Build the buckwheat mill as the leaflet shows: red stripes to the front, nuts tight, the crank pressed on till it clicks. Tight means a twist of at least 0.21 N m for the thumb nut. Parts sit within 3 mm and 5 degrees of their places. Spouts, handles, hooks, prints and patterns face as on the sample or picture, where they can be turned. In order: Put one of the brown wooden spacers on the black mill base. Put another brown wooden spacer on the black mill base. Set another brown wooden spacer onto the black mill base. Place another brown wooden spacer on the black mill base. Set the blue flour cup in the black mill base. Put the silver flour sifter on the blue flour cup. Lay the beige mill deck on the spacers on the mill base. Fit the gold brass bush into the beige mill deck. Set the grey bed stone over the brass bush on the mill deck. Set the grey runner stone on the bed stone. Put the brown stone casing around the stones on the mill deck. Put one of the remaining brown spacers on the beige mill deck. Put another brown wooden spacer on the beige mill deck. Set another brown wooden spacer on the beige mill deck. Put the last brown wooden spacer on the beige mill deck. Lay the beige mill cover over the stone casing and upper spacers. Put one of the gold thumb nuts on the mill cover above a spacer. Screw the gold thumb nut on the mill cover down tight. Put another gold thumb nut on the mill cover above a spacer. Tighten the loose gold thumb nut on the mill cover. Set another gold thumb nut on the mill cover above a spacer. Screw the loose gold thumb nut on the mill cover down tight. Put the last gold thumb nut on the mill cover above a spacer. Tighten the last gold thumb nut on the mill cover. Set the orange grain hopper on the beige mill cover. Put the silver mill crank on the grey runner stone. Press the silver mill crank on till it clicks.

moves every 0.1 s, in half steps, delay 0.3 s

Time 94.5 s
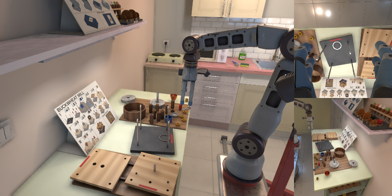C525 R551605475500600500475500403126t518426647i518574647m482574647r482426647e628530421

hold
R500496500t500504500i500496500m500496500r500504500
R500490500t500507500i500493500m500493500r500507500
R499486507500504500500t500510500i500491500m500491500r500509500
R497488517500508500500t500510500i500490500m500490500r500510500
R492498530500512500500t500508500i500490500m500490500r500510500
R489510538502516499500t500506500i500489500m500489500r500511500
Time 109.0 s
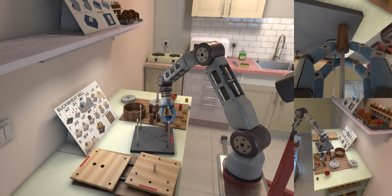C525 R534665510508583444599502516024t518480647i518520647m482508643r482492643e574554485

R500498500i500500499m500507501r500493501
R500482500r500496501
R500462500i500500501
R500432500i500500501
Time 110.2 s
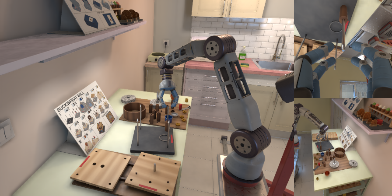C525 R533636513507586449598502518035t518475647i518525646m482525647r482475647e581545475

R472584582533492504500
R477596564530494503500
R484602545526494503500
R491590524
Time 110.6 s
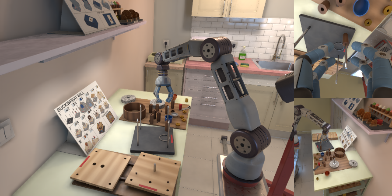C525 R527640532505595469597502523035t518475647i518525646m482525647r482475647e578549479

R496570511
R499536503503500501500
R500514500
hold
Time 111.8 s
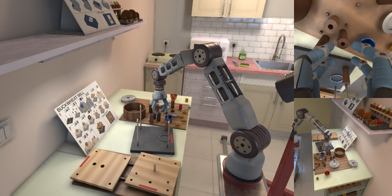C525 R523666542504599486596500527035t518475647i518525646m482525647r482475647e571556486

Ri500492500m500491500r500509500
Rt500506500i500489500m500494500r500507500
R500500500t500506500i500494500m500494500r500505500
Rt500503499i500498499m500498499r500502499
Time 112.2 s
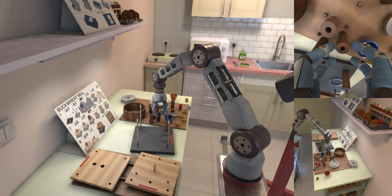C525 R523670542504599486596500527031t518478647i518524647m482523647r482477647e571558487

Rt500506497i500493497m500493497r500506498
R500500500t500509496i500487495m500490496r500510496
R500498500i500486494m500490496
Rt500509497i500485495r500507498
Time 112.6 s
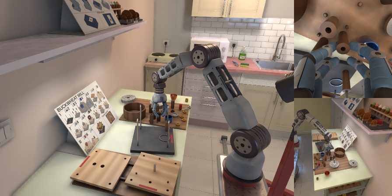C525 R523670542504599486596500527022t518482648i518520648m482515647r482484647e570558487

Ri500486495r500503499
Ri500487496
hold
R500498500
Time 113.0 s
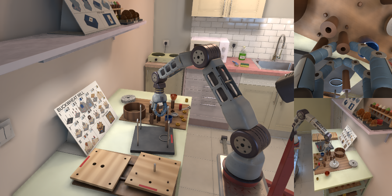C525 R523670542504599486596500527020t518483647i518519646m482506643r482493643e571558487

R500488500
R500474500
R500454500
R496436497500496500500
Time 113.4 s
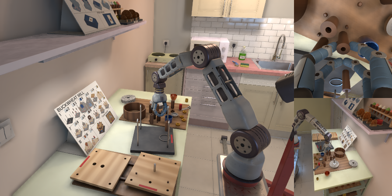C525 R523670542504599486596500527020t518483647i518519647m482506643r482493643e571558487

R488414488500492500500
R478400477500488500500
R465398463500484500500
R455406451498482501500
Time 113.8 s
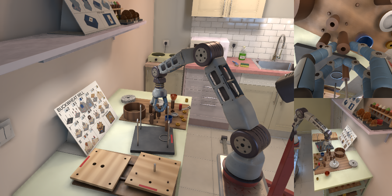C525 R523659542504599487596500528020t518483647i518519647m482506643r482493643e572555485

R446414441498482501500
R443418439500482500500
R439420436499482498500
R439422436499482498500
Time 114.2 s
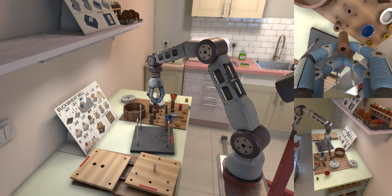C525 R515639534505599487592500539020t518483647i518519647m482506643r482493643e574549476

R438430434498484501500
R439446436498486501500
R454486453
R474522472500496500500
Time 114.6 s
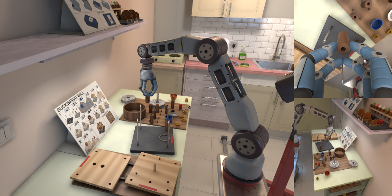C525 R503623521507599488586500550020t518483647i518519647m482506643r482493643e571547469

R490526489
hold
R500502500
hold
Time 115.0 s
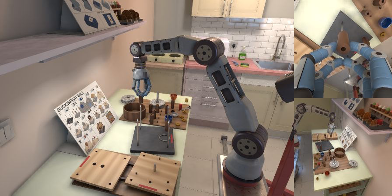C525 R495621512508599488584500555020t518483647i518519647m482506643r482493643e567547465

hold
R500504500
R500510500
R500512500
